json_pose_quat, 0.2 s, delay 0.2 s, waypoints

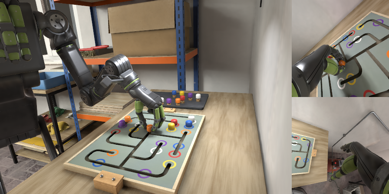R 511 10 312, 0 0 -100, 100 0 0, 96, tips 15 -12 123, 21 106 124, 4 106 125, -13 107 122, -28 104 102. L 476 328 35, -1 0 -100, -89 -45 1, 14, tips 14 -31 124, 23 -60 125, 6 -61 125, -10 -43 56, -22 -42 51. Base. Camera 945 -40 329, -75 58 -31, 63 77 -8
{"right": {"position": [0.511, 0.010, 0.312], "rotation": [0.000, 0.707, 0.707, -0.001], "gripper": 0.096, "thumb": [0.015, -0.012, 0.123], "index": [0.021, 0.106, 0.124], "middle": [0.004, 0.106, 0.125], "ring": [-0.013, 0.107, 0.122], "little": [-0.028, 0.104, 0.102]}, "left": {"position": [0.476, 0.328, 0.035], "rotation": [0.002, 0.852, -0.524, -0.003], "gripper": 0.014, "thumb": [0.014, -0.031, 0.124], "index": [0.023, -0.060, 0.125], "middle": [0.006, -0.061, 0.125], "ring": [-0.010, -0.043, 0.056], "little": [-0.022, -0.042, 0.051]}, "base": [0.000, 0.000, 0.000]}

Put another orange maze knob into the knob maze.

{"right": {"rotation": [0.000, 0.707, 0.707, 0.000]}, "left": {"position": [0.501, 0.322, 0.034], "rotation": [0.003, 0.852, -0.524, -0.001], "gripper": 0.000, "thumb": [0.015, -0.042, 0.121], "index": [0.022, -0.055, 0.123], "middle": [0.006, -0.055, 0.123], "ring": [-0.010, -0.043, 0.055], "little": [-0.021, -0.041, 0.052]}}
